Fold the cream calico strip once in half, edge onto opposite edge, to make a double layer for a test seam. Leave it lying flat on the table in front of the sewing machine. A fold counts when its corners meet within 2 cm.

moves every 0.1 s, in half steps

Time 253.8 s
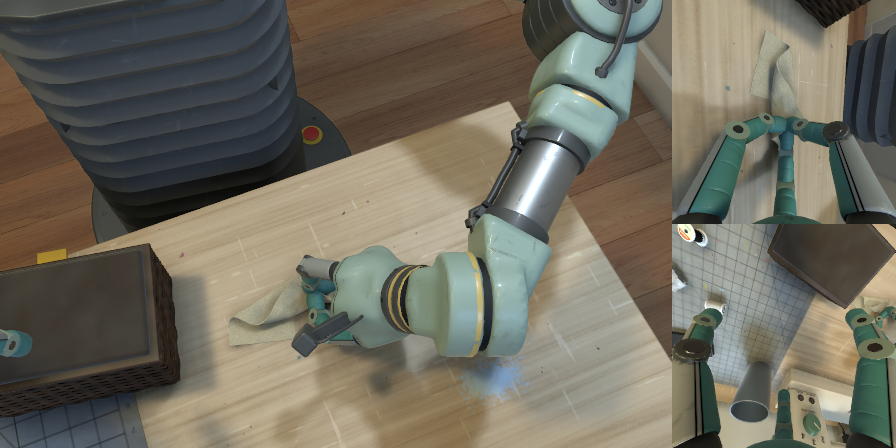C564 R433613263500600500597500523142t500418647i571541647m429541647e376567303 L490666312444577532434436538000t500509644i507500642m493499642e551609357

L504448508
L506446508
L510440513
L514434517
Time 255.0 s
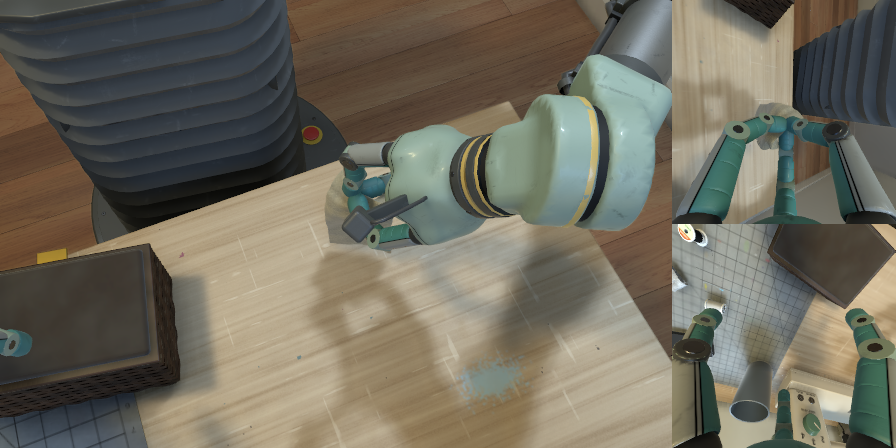C564 R433613263500600500597500523142t500418647i571541647m429541647e376567303 L502632324445577532434436539000t500509644i507500642m493499642e566591368

L521484525
hold
L501496506
hold
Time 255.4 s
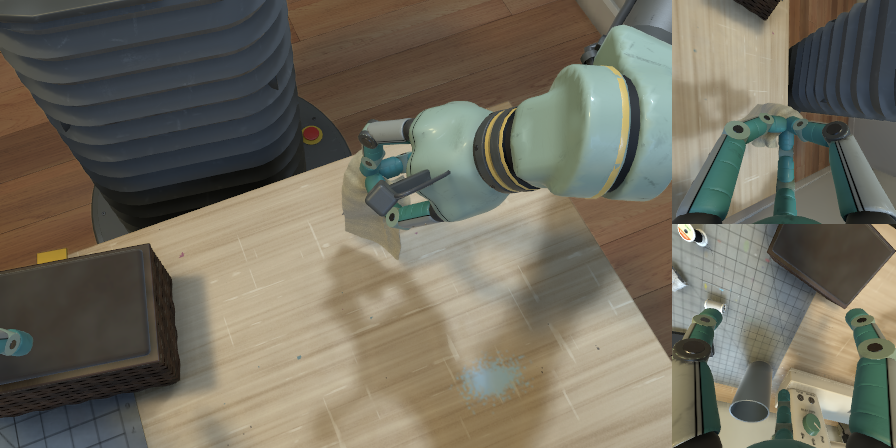C564 R433613263500600500597500523142t500418647i571541647m429541647e376567303 L505630326445577533434436539000t500509644i507500642m493499642e568589371

hold
hold
hold
hold
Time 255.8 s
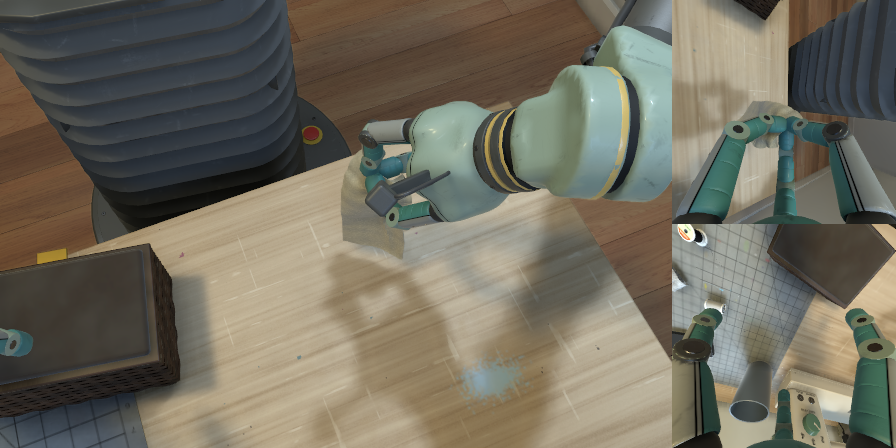C564 R433613263500600500597500523142t500418647i571541647m429541647e376567303 L505630327445577533434436539000t500509644i507500642m493499642e568589371

hold
hold
hold
hold
